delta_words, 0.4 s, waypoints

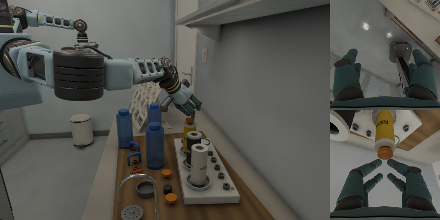R 104 257 761, 54 75 38, -57 -1 82, 10, tips 18 -14 131, 19 12 130, -19 13 130, -19 -12 130. L -467 145 1261, 0 100 0, 67 0 -74, 112, tips 19 66 131, 19 -66 131, -19 -66 131, -19 66 131. Base. Camera 470, 0 32 95, 100 0 0

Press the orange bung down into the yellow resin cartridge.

R away 1 close 9t500505498i500493498m500493498r500507498 L right 0 B500500500
